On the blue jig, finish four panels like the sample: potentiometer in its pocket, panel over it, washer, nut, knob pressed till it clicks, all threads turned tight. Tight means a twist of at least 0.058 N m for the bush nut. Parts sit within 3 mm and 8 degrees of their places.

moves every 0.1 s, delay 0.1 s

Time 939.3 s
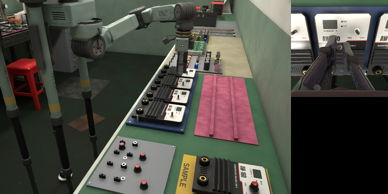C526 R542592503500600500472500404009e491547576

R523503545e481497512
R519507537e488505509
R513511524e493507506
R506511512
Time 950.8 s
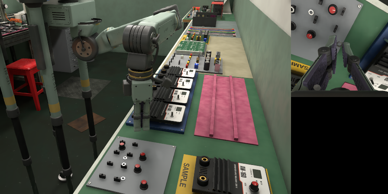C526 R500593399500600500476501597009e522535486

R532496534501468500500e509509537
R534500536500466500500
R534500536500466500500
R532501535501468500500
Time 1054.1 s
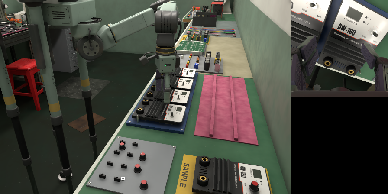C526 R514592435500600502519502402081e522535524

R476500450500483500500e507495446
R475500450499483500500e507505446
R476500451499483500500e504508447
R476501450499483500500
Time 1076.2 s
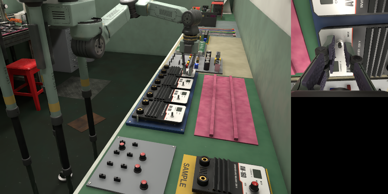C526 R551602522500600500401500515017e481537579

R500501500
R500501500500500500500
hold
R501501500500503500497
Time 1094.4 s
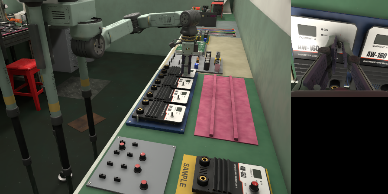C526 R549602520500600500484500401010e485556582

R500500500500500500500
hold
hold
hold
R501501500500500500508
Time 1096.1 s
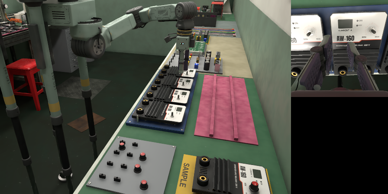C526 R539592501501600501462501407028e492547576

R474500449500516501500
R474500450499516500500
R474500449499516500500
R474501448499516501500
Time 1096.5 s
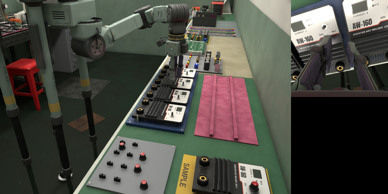C526 R528592479501600500442501418028e503545565

R474501448500516501500
R474500449500516500500
R474500450499516500500e525492457
R474500449499516500500e523491454
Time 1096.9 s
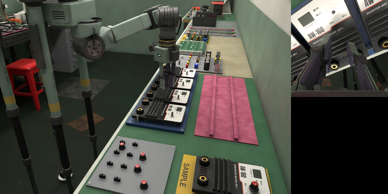C526 R517592458500600501425501434028e515542547

R474500449499516500500
R474500449499516501500
R475500450500516501500
R474500448500516500500
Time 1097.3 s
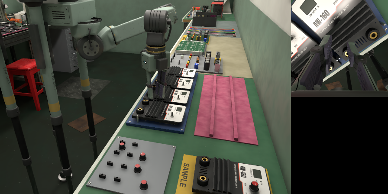C526 R506592436500600501411500454028e524540524

R475500449499515500500
R474500449499516500500
R475500451499516500500
R475500449499516500500
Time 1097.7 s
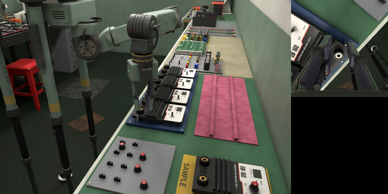C526 R495592415500600501403500475028e526539500

R474501448499516500500
R475503451499515500500
R479512459499513500500
R485520468499510500500
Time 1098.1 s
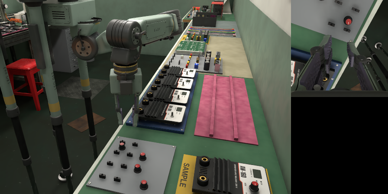C526 R485594395500600501400500497028e522541477

R492522482499505500500
R497519493499502500500
R500511499
R501504500
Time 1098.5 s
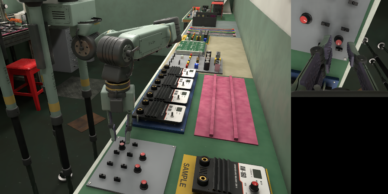C526 R482602390500600500400500502028e521545472

hold
hold
R501505500
R501509500
R501510500
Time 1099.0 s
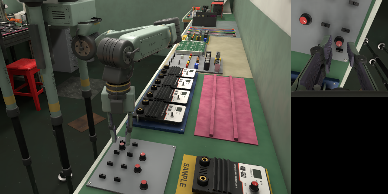C526 R483603390500600500400500502028e521546472

R500507500
hold
R500501500
R500500500500500500480
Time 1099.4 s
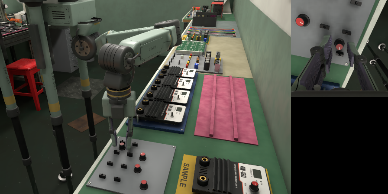C526 R483606390500600500400500502028e521547472

hold
R500500500
hold
hold
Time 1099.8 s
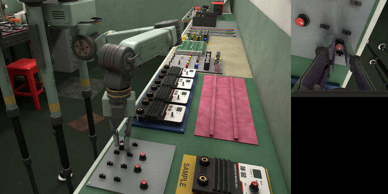C526 R483606390500600500400500502013e521547472

hold
hold
hold
hold
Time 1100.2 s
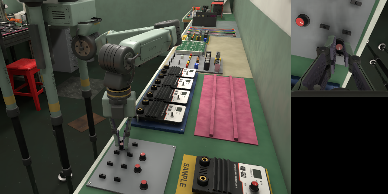C526 R483606390500600500400500502012e521547472

hold
R501485500500499500500
R502471502500496500500
R507464506500485500500e497476509
R513468511500473500500
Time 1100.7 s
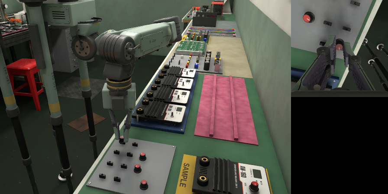C526 R484596391500600500400500493012e521541474

R520476515500461500500
R523488519501453500500
R525495520501450500500
R525498520500449500500e506500526
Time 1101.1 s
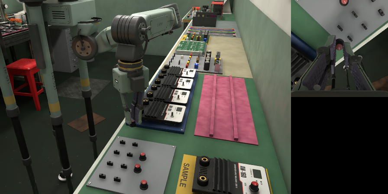C526 R495589399500600500430500428012e521533484

R525500521500449500500e506503526
R526501521500448500500e503497527
R525500521500448500500e504502525
R525500520500449500500e504504524
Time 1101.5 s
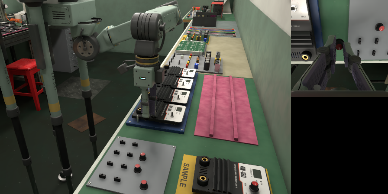C526 R504589407500600500489500401012e524534495

R526501520500449500500e501498525
R526500521501448500500e500498524
R525500521501448500500e501503523
R524501520500450500500e500501522
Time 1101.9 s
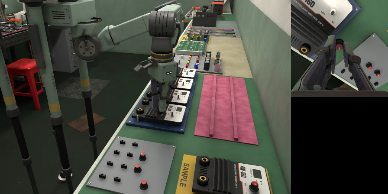C526 R515589416500600500559500419012e524535505

R523503518500453499500e497494521
R519504516500460499500
R513507511500473500500
R507509506500485500500
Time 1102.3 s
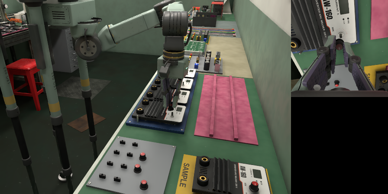C526 R523591422500600500593500464012e523533513

R503507502500494500500
hold
hold
hold
R500500500501501502500
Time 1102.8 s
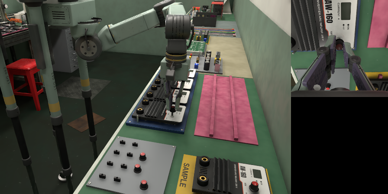C526 R523593423500600500595500469012e523533513

R501501499502501506500
R502503498503501508500
R502503499503501509500
R502502500502501507500
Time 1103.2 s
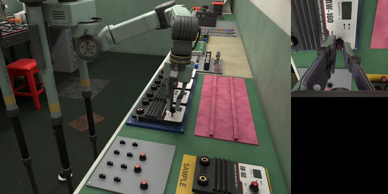C526 R524594422490599504594511468012e525536510

R501502500501500504500
R500502500
R498502500
R498501501
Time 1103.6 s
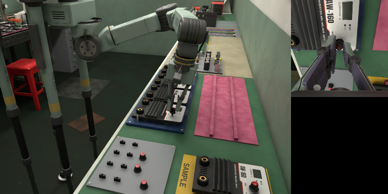C526 R524594422487599504594514468012e525538510

R498501501
R498501501499500498500
R498501500498500495500
R498501500497500492500
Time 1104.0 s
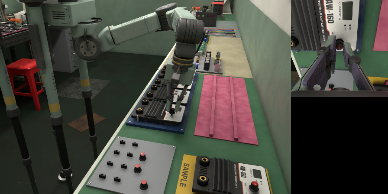C526 R523595423490599503594510468012e525537511

R498502500497500491500
R499503500498500493500
R500504500
R501504500
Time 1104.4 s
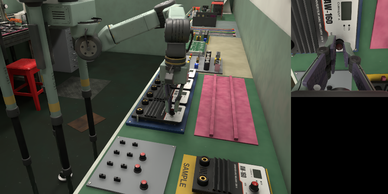C526 R523596423500600500595500468012e524535513

hold
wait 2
R500501499
R500503499
R500504499
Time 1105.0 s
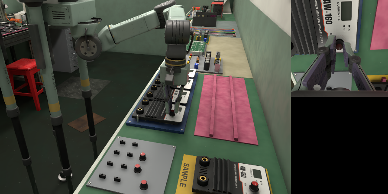C526 R523597423500600500595500468012e524535513

R500505499
R500507500
R500509500
R500511500500500500500
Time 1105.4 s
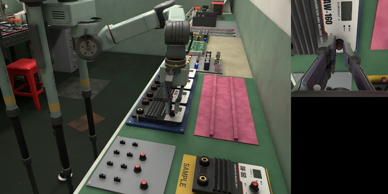C526 R523597423500600500595500468012e524535513

R500513499
R500515499
R501501499
hold
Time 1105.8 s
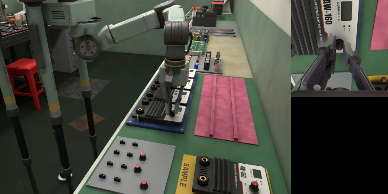C526 R523597423500600500595500468012e524535513

hold
hold
hold
hold
R500500500500500500515
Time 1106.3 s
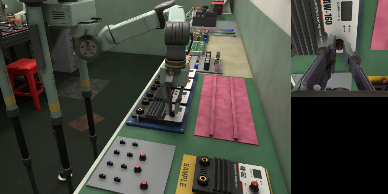C526 R523597422500600500595500468012e524535513

hold
hold
hold
hold
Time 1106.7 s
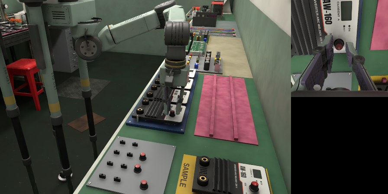C526 R523597422500600500595500468028e524535513

hold
R500497500
R500489500
R499483498
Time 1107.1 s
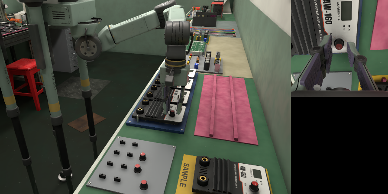C526 R523595422500600500595500468028e524534513

R495485492e502503493
R490490483e505510483
R484496471500499500500e504508470
R479499461
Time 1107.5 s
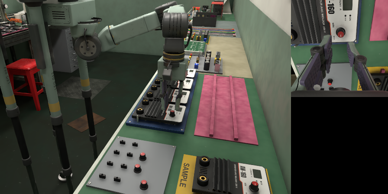C526 R519591416500600500595500468028e525536506

R475501456500499500500
R475502456499498500500
R476502456
R476502456
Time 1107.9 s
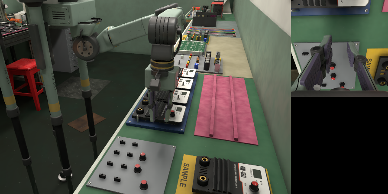C526 R509591397500600500596500470028e523536486

R476504457500499500500
R477508460
R483517470
R489522480499499500500
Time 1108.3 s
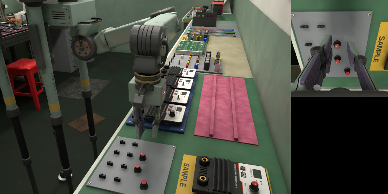C526 R500595381500600501596500471028e518538469

R495521489
R498515496
hold
R500502500
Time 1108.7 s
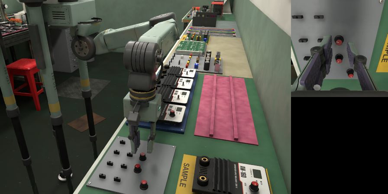C526 R498602378500600500596500472028e518541467

hold
hold
R500508501
R500515501
R500516500
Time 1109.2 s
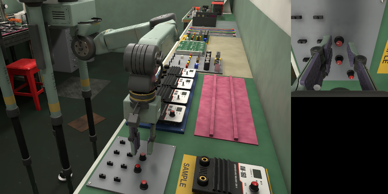C526 R498605378500600500596500472028e518542467

R500511500
hold
R500502500
hold
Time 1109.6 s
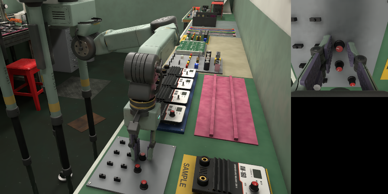C526 R498608378500600500596500472028e518544467

R500500500500500500480
hold
hold
hold
hold
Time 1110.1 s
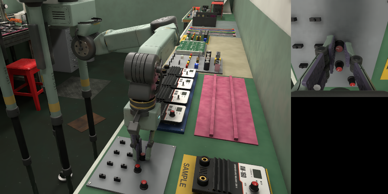C526 R498608378500600500596500472015e518544467

hold
hold
hold
hold
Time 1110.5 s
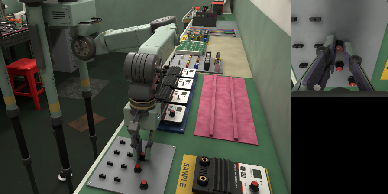C526 R498607378500600500596500472014e518544467

hold
R500485501
R501470503500498500500
R505462510500493499500
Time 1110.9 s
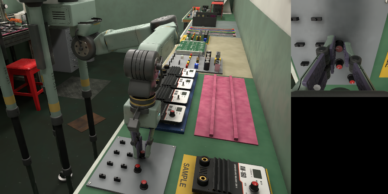C526 R498602379500600500596500473014e518541467

R509465520500486500500
R514477533500477500500
R519489542501470500500e512495542
R521497547501466501500e515505546
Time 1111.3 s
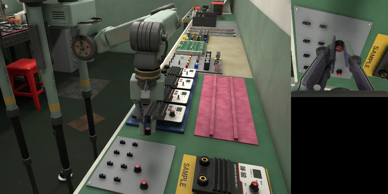C526 R504591391501600499600499503014e521534481

R522500549500465501500e511501550
R522501550501465500500e505494552
R521500550501465500500e502495551
R521500549501465501500e503506549
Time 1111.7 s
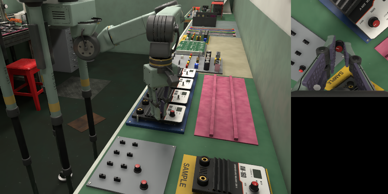C526 R513591412501600499586500552014e524534502

R522500550500464501500e500508551
R522501549500464501500e494501550
R523500550501464500500e489494549
R522500549501465500500
